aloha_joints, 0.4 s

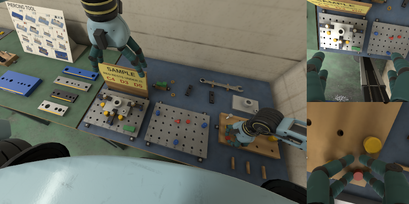R joints 60 85 -98 127 -121 65 40, 312 -339 40, 2 -7 -100, -98 -19 0, 7, tips 19 -13 129, 19 9 128, -19 17 130, -19 -16 131. L joints 115 48 -87 119 116 -101 164, 362 142 376, 0 0 -100, 0 -100 0, 112, tips 19 66 131, 19 -66 131, -19 -66 131, -19 66 131. Torso joints 811. Base. Camera 118 9 634, 48 7 -87, 15 -99 0
[2.013, 0.838, -1.511, 2.079, 2.025, -1.756, 2.864, 1.00, 0.019, 0.066, 0.131, 0.019, -0.066, 0.131, -0.019, -0.066, 0.131, -0.019, 0.066, 0.131, 1.054, 1.484, -1.707, 2.221, -2.104, 1.140, 0.691, 0.06, 0.019, -0.013, 0.129, 0.019, 0.009, 0.128, -0.019, 0.017, 0.130, -0.019, -0.016, 0.131, 0.811, 0.000, 0.000, 0.000]

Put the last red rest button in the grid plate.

[2.013, 0.838, -1.511, 2.078, 2.025, -1.756, 2.864, 1.00, 0.019, 0.066, 0.131, 0.019, -0.066, 0.131, -0.019, -0.066, 0.131, -0.019, 0.066, 0.131, 1.054, 1.482, -1.708, 2.220, -2.105, 1.140, 0.692, 0.00, 0.019, -0.001, 0.124, 0.019, -0.007, 0.120, -0.019, -0.008, 0.119, -0.019, 0.009, 0.119, 0.811, 0.000, 0.000, 0.000]
